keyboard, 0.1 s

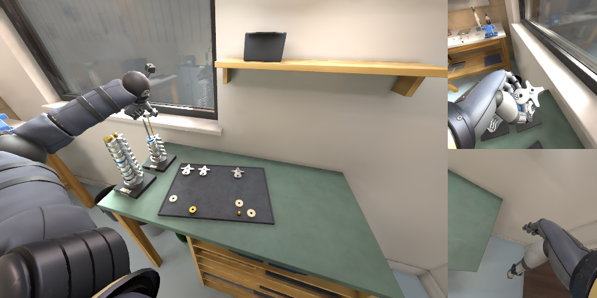R 545 279 132, 0 100 0, 51 0 86, 96, tips 15 -12 123, 21 106 124, 4 106 125, -13 107 122, -28 104 102. L -331 269 615, 14 85 50, 96 0 -27, 22, tips 16 -21 107, 17 -72 107, 6 -45 63, -10 -43 56, -22 -41 51. Base. Head 30 36. Camera 558, 0 59 81, 100 0 0

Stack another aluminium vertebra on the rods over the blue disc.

L> a8 r1 w2 x15
